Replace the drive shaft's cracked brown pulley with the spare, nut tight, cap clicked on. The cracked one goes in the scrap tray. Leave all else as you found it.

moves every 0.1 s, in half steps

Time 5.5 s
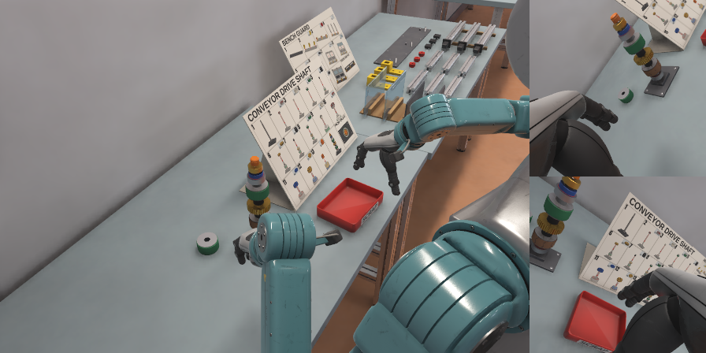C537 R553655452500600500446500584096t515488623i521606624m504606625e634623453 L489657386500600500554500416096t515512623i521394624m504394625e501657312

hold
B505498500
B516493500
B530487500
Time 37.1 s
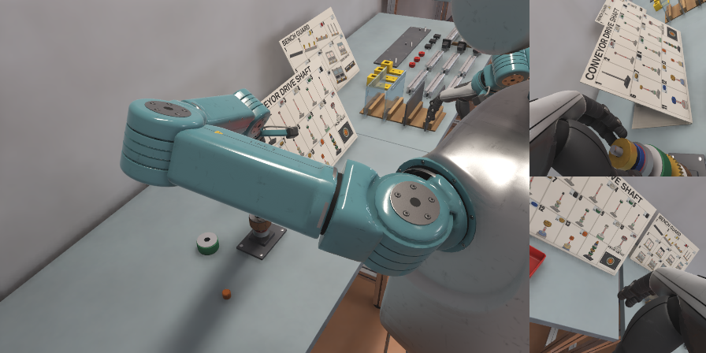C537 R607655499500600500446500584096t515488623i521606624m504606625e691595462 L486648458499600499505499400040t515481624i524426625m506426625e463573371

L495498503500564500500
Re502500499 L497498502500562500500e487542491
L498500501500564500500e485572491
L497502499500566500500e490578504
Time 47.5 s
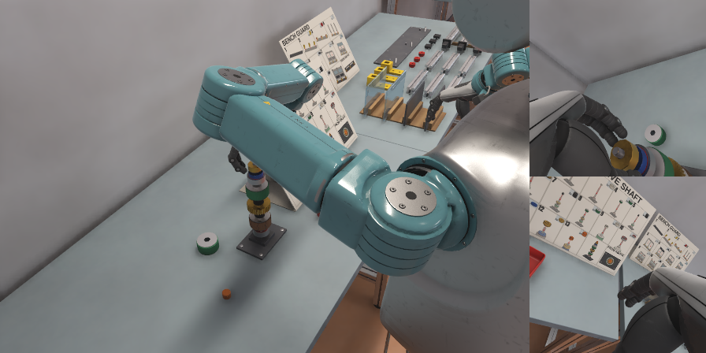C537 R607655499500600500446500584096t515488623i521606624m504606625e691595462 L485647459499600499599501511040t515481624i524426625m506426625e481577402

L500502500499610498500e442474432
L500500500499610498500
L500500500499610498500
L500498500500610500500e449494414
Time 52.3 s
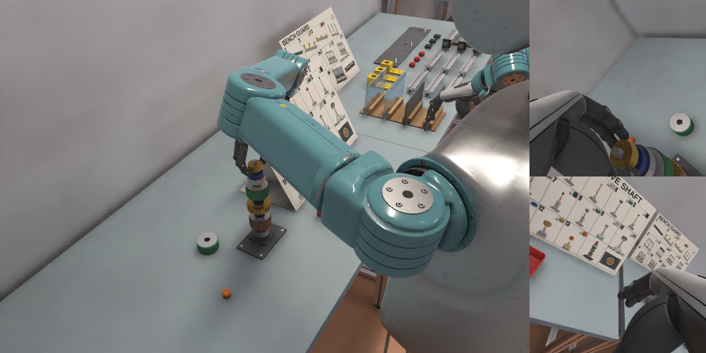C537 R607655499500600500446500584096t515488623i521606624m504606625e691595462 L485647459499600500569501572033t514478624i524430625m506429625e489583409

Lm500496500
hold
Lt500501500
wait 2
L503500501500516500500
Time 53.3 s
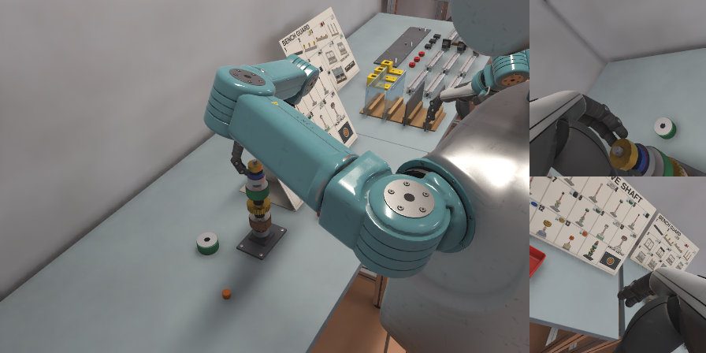C537 R607655499500600500446500584096t515488623i521606624m504606625e691596462 L485647459499600500593501538040t515481624i524426625m506426625e484579404

L500500500499606498500
L500500500499610498500
L500500500499610498500e444484424
L500500500500610500500
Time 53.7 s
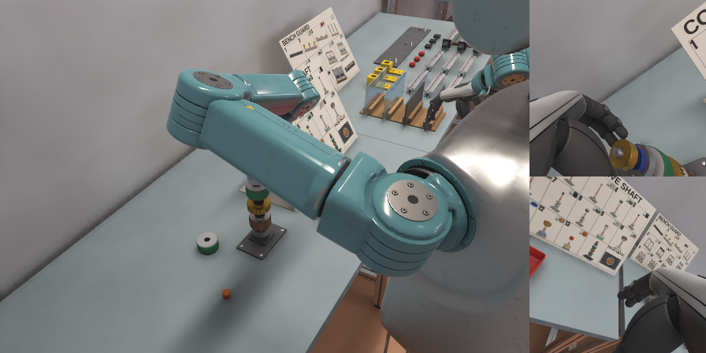C537 R607655499500600500446500584096t515488623i521606624m504606625e691595462 L485647459500600499592500460039t515481624i524426625m506426625e473573390

L500498500500610500500e452496417
L499500498499610498500
L497500499499606498500e468500428
L497502499499592498500e484490453
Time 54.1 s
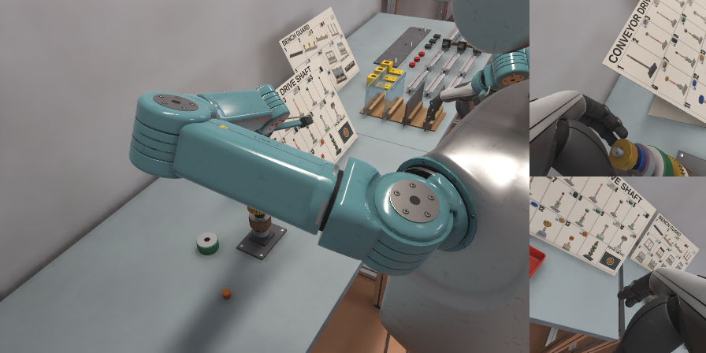C537 R607655499500600500446500584096t515488623i521606624m504606625e691595462 L486648458499600499535499406039t515481624i524426625m506426625e464573374

L498500501501574497500
L498498501501566497500
L497498502500564500500e491522489
L497500502500564500500e486554490
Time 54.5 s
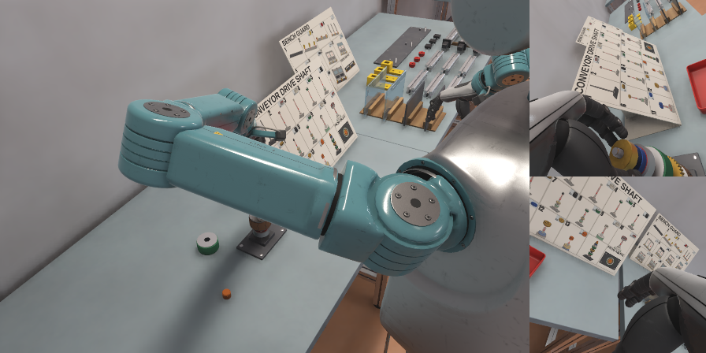C537 R607655499500600500446500584096t515488623i521606624m504606625e691595462 L486647458499600499484499401039t515481624i524426625m506426625e462574370

L498502501500564500500e486576497
L497502499500570500500e493582507
L498500501500584500500e505580530
L500500500499594498500t500497500i500503500m500503500
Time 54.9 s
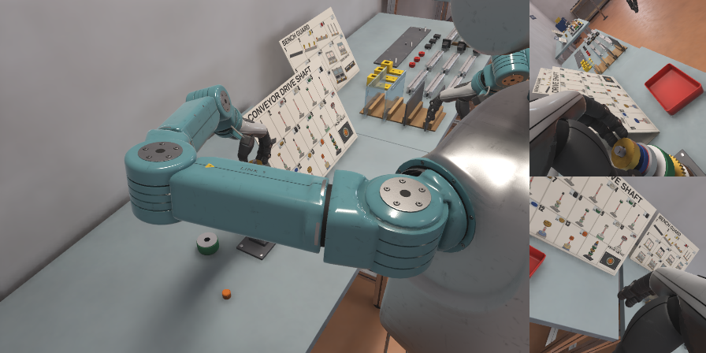C537 R607655499500600500446500584096t515488623i521606624m504606625e691596462 L485647459499600499437499423039t515480624i524426625m506426625e461590372

L502502499499598498500t500495500i500505500m500505500
L503500501500594500500i500505500m500505500
L503500501500574500500t500496500i500505500m500505500
L501498502499548503500t500498500i499501500m500501500
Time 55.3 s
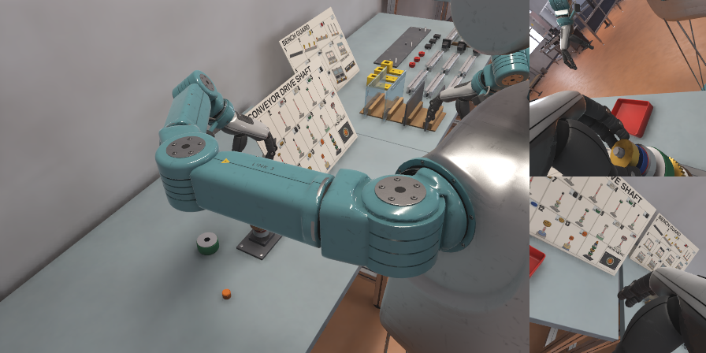C537 R607655499500600500446500584096t515488623i521606624m504606625e691596462 L486647459501600500403501476030t515477625i524432625m506432625e468596386

L500500500499510503500t501488497i499504499m500504498
L498500501499476503500t502477493i498509497m500509496
L498500501499440503500t503470490i498514496m500513495e468488442
L501500502501416502500
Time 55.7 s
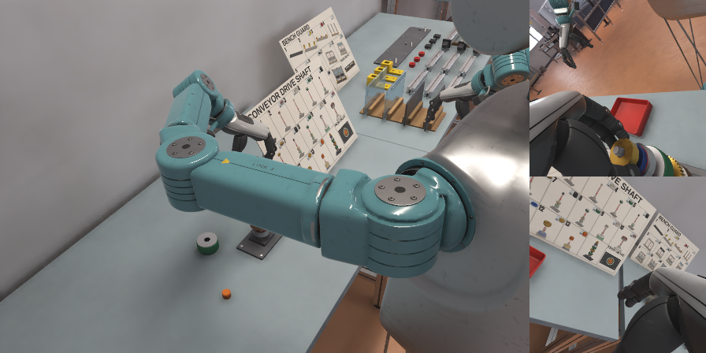C537 R607655499500600500446500584096t515488623i521606624m504606625e691595462 L485647459499600499407499463026t515474624i523433625m506434624e466595383

L500498500501408502500t503471490i498515496m499514495
L500498500501408502500m499513495e474464433
L500500500502412499500
L500500500502418499500e492452469
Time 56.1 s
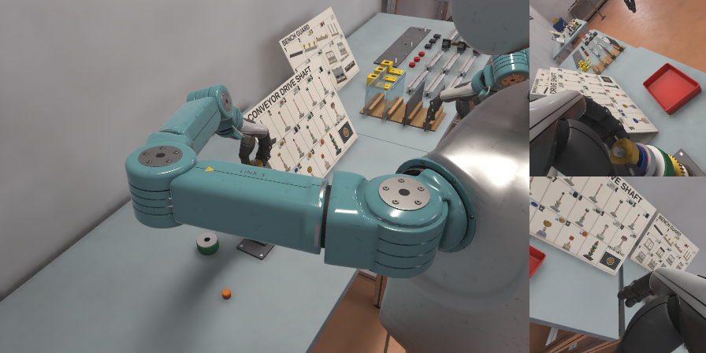C537 R607655499500600500446500584096t515488623i521606624m504606625e691595462 L485647459498600499449498414025t515474624i523433625m506434624e460589370

L500500500502422499500t503474491i499513496m500511496
L500500500500422500500t503476492i499512496m500510496e501482497
L500500500500420500500t502478493i498511497
L501500502502414499500t502479494m500510497
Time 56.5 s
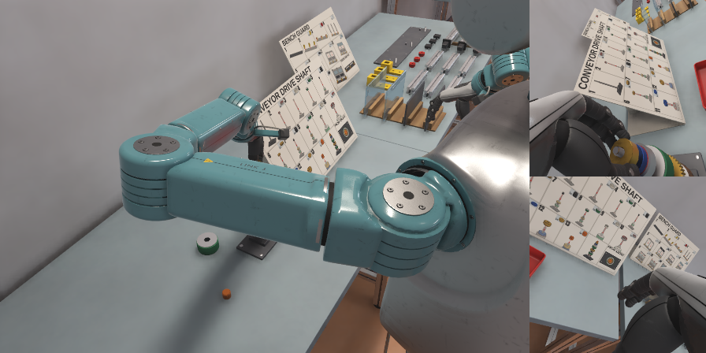C537 R607655499500600500446500584096t515488623i521606624m504606625e691595462 L485647458499600499503499400025t515474624i524433625m506434625e460584368

L501498502502404499500i498510497m500509497
L501498502500394500500
L501500502501388502500t503480494
L501500502501388502500e542506587
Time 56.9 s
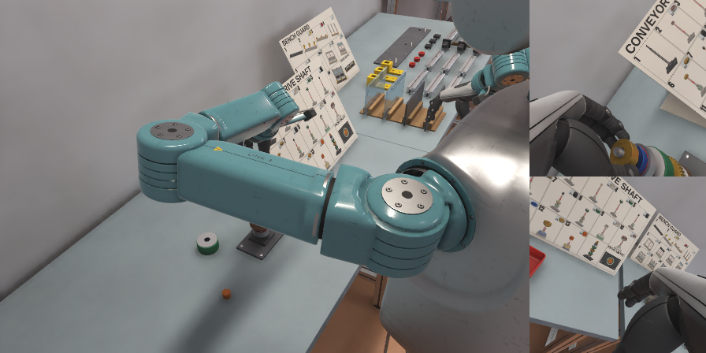C537 R607655499500600500446500584096t515488623i521606624m504606625e691595462 L485647459500600500570500428026t514474624i524433625m506433625e464585379

L501498502501388502500t504479494m500510496
L501498502498388501500t504476492i498512496m500511495e559506588
L501500502498388501500t505475491i498513496m499512495e564492582
L502500499498388501500t505474491e571474578
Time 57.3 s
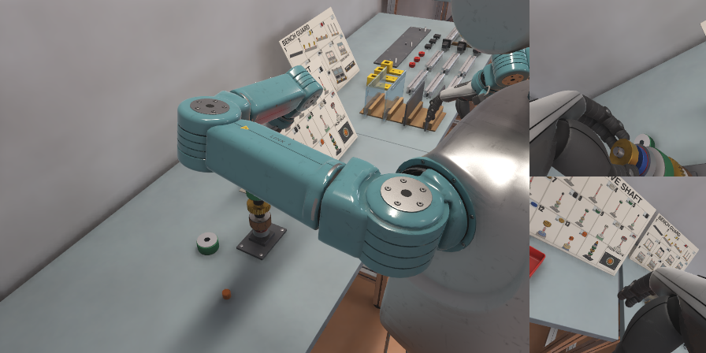C537 R607655499500600500446500584096t515488623i521606624m504606625e691595462 L485647459500600500600500501026t514474624i524434625m506434625e475585397

L502498499498392501500t505472490i498514496m499513495e571470566
L501498502500402500500t503478493i498511497m500510496
L501498502500426500500t501493498i499504499m500503499e544510539
L502498499499450498500t500501500i500499500m501500500e531502526
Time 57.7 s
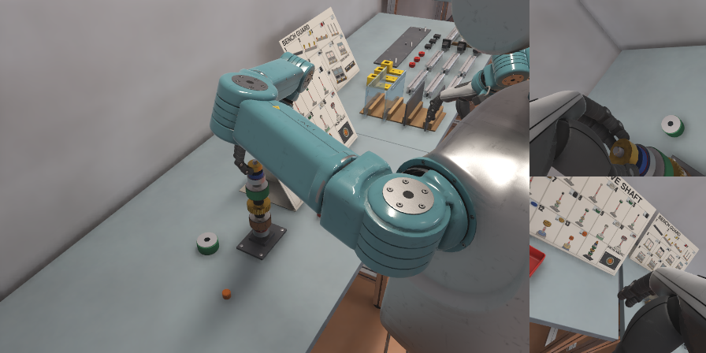C537 R607655499500600500446500584096t515488623i521606624m504606625e691596462 L485647459499600500577501563026t514474624i523433625m505433625e487583407

L503498501499474498500t500501500m500499500
L503498501500490500500t500501500i500498500m500498500
Lt501502500i500498500m500498500
Lt501505500i500495500m500495500
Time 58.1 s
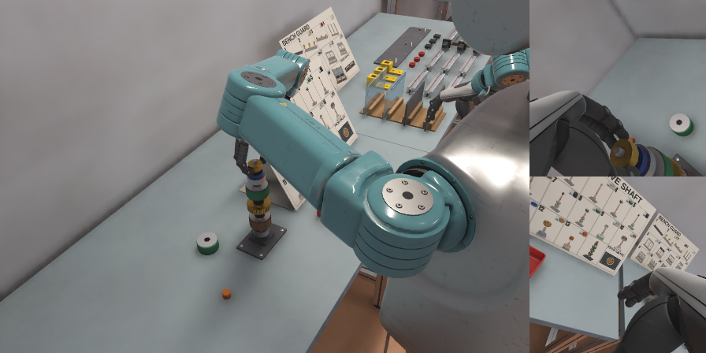C537 R607655499500600500446500584096t515488623i521606624m504606625e691596462 L485647459499600500569501572031t514477624i524430625m506431625e489582409

Li500495500
Li500497500m501497500
L500502500499508498500
L500502500499522498500
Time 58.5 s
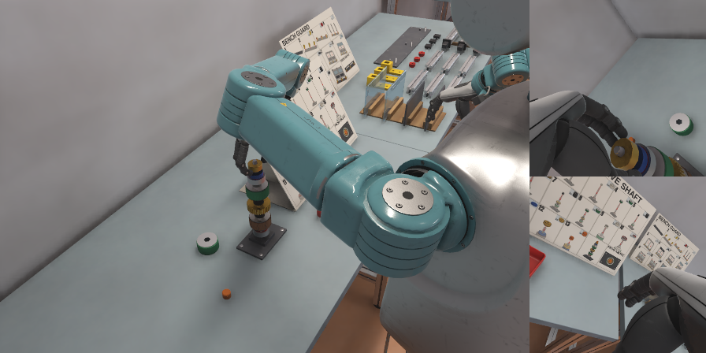C537 R607655499500600500446500584096t515488623i521606624m504606625e691596462 L486647459499600500571501570040t515481624i524426625m506426625e489582409

L500500500500546500500e482476483
L500498500500572500500m500499500
L500498500500592500500
L499500498499602498500
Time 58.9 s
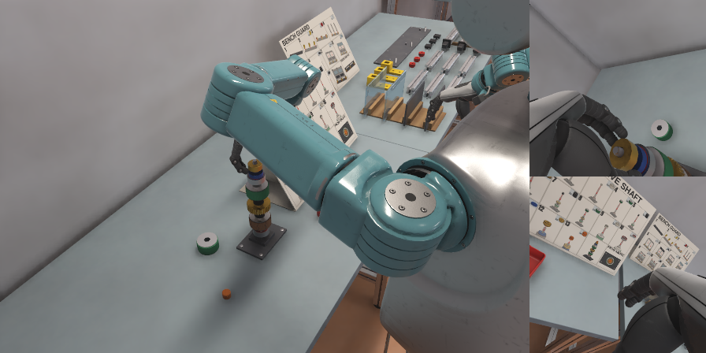C537 R607655499500600500446500584096t515488623i521606624m504606625e691595462 L485647459499600500596501529040t515481624i524426625m507426625e483577403

L499500498499606498500e450468437
L500500500500608500500
L502500499500608500500
L502500499499608498500e447496417
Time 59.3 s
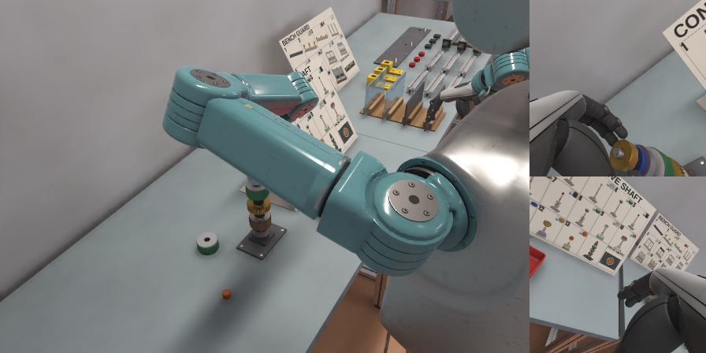C537 R607655499500600500446500584096t515488623i521606624m504606625e691595462 L486647459499600499588501453040t515481624i524426625m506425625e472572389

L500500500499608498500
L498500501499608498500e462500422
L497500499499600498500
L497498499499582498500e487492461
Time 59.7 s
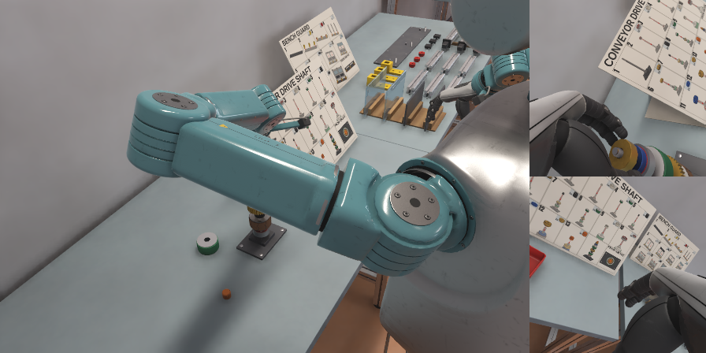C537 R607655499500600500446500584096t515488623i521606624m504606625e691596462 L486647458499600499530499404040t515481624i524426625m506425625e464572374

L497500499501570497500
L497500502502566499500
L497502502500564500500e487538487
L498500504500562500500e485566491
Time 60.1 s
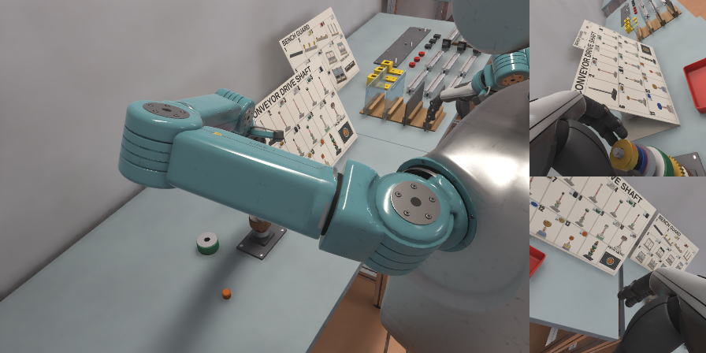C537 R607655499500600500446500584096t515488623i521606624m504606625e691595462 L486647459499600499481499402040t515481624i524426625m506425625e462575370

L498500501500564500500e487580499
L499500498500576500500e497582514
L499502498497588499500
L500502500499594498500t500496500i500505500m500505500
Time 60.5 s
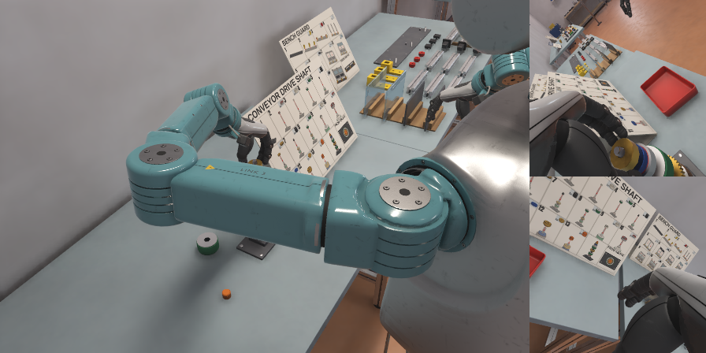C537 R607655499500600500446500584096t515488623i521606624m504606625e691595462 L485647458499600499439499421040t515481624i524426625m506425625e461590373

L501500502500596500500
L503500501500584500500t500496500i500505500m500505500
L503500501500562500500t500497500i500505500m500505500
Lt500501500i500501500m500501500
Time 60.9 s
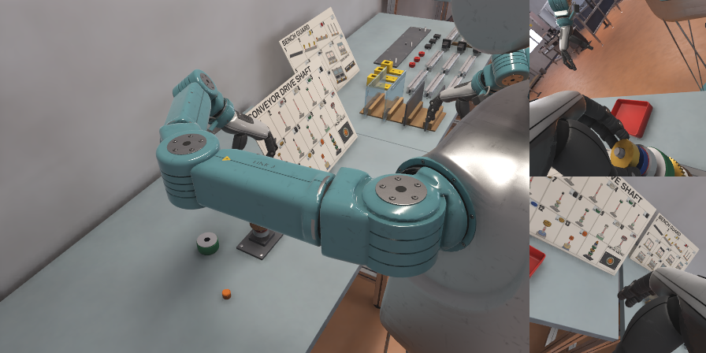C537 R607655499500600500446500584096t515488623i521606624m504606625e691595462 L486647459501600500403500476031t515477624i524432625m506432625e468595387

L498500501499492503500t501493499i499503499m500503499
L498500501499456503500t502481496i499508498m500507497
L497500499501428502500t503471491i498514496m499512495e463486436
L500498500501414502500m499512495
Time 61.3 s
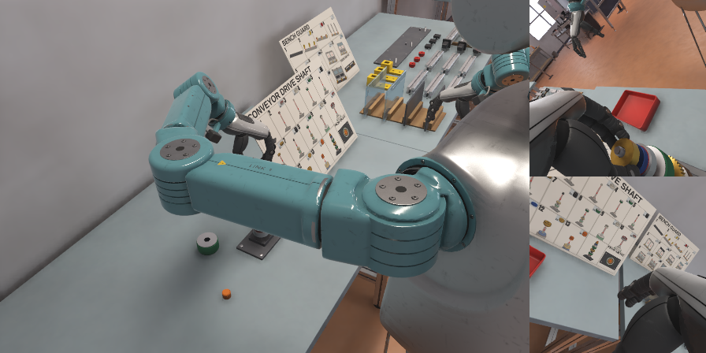C537 R607655499500600500446500584096t515488623i521606624m504606625e691595462 L485647459499600499412499452026t515474624i524433625m506434624e464594380

L500498500501410502500t503471490i498517495m499514495
L500498500503412501500e481462444
L500498500502416499500
L502498499502422499500t504472490i498515495e497454481
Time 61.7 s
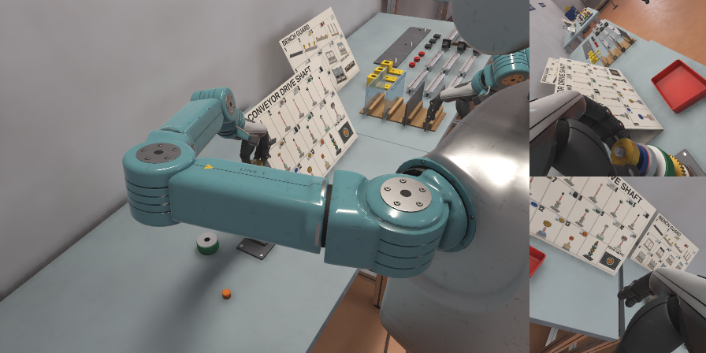C537 R607655499500600500446500584096t515488623i521606624m504606625e691595462 L485647459499600499458498409025t514474624i524434625m506434625e460587369

L502500499502424499500t504475492i498514496m500511496e500472493
L502500499502420499500t504478493i498511496m500510496e501494502
L502500499500416500500t504481494i498510497m500509496
L503500501500410500500t504484496i498508498m500507498
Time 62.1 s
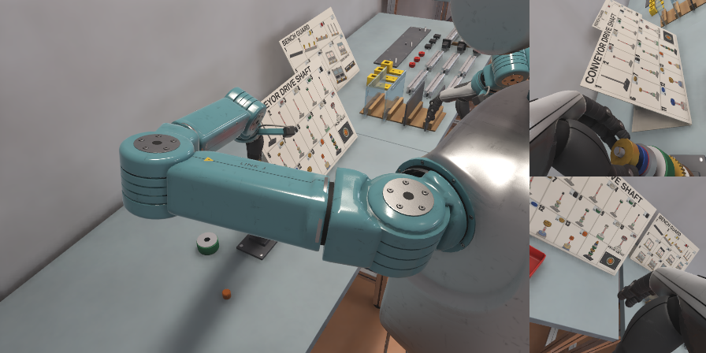C537 R607655499500600500446500584096t515488623i521606624m504606625e691595462 L485647458499600499514499401026t514474624i524434625m506434625e460583369

L503498501500400500500i498510498m500508497
L501498502501392502500t505479494i498512497m499510496e529496572
L501500502501390502500t505478494i498513496m499511496
L503500501501388502500i498512496
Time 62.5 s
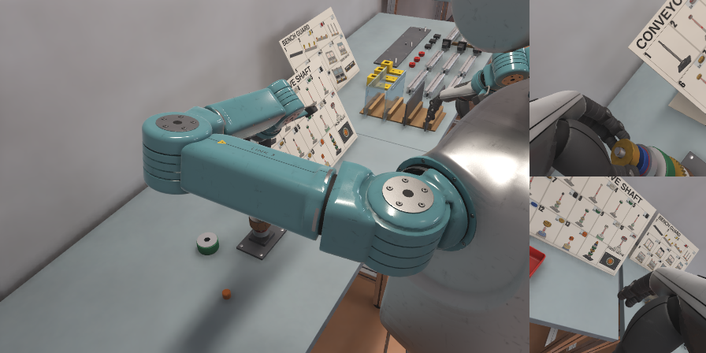C537 R607655499500600500446500584096t515488623i521606624m504606625e691595462 L485647458500600500578500437026t514475624i524434625m506434625e466583382

L503498501500388500500m500509496e554508589
L503500501498390501500e558504584
L503500501498390501500e568482580
L503500501498392501500e572470572
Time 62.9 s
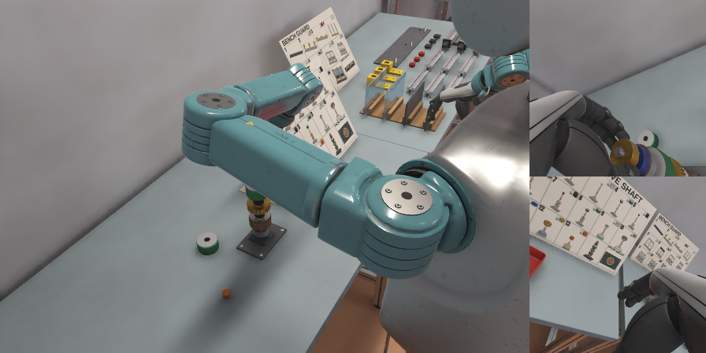C537 R607655499500600500446500584096t515488623i521606624m504606625e691596462 L485647458500600500599500512026t514475624i523434625m506434625e477583399

L502498503498398501500t505475492i499513496m500511496e568482558
L502498503500414500500t503487497i499507498m500505498
L501498502500438500500t501500500i499500500m500501500
L503498501500462500500t501501500i499499500m500500499
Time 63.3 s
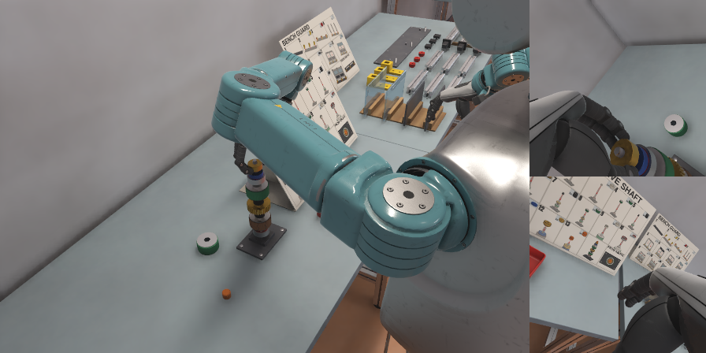C537 R607655499500600500446500584096t515488623i521606624m504606625e691595462 L485647458499600500575500567028t513475624i523433625m506433625e488583408

Lt501502500i500499500m500499500
L503500501t501502500i500498500m500499500
Lt501503500i500498500m500498500
Lt501504500i500494500m500495500
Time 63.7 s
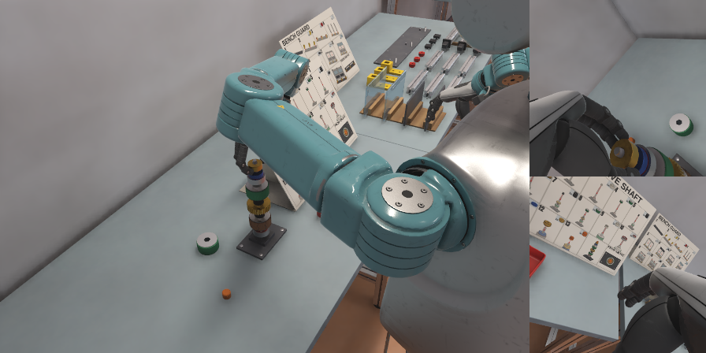C537 R607655499500600500446500584096t515488623i521606624m504606625e691595462 L485647459499600500570500572033t514478624i523431625m506430625e489584409

Lm500494500
Lm500496500
L500500500498502501500t501500500m500499500
L500500500498514501500
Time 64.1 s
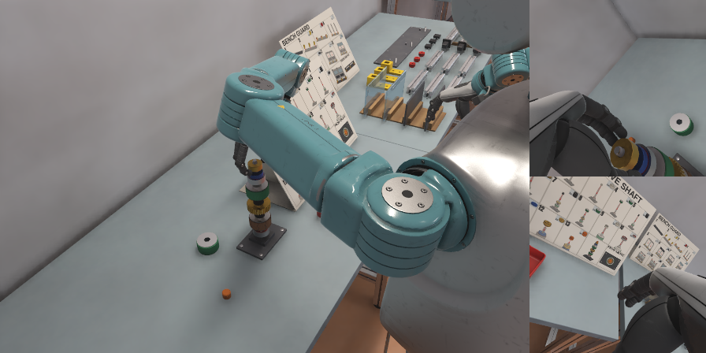C537 R607655499500600500446500584096t515488623i521606624m504606625e691595462 L485647459499600500570501572041t515481624i523426626m507425625e489584409

L500500500499532498500
L500500500499560498500e472476475
L500500500500582500500
L500500500500598500500e454462451
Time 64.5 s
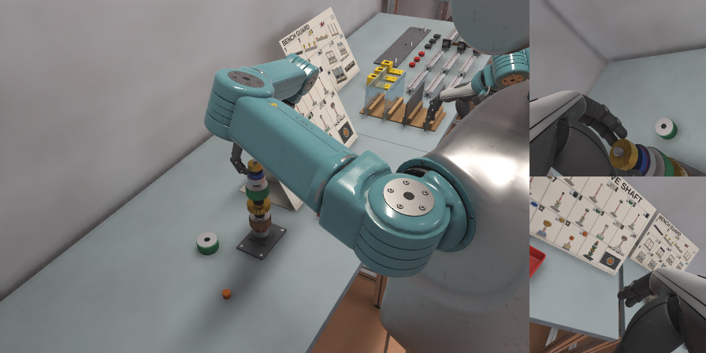C537 R607655499500600500446500584096t515488623i521606624m504606625e691595462 L485647459499600499589501546040t515481624i523425626m507426625e484580404

L500500500499604498500
L501500497499608498500
L502500499499608498500e444484424
L500498500499608498500
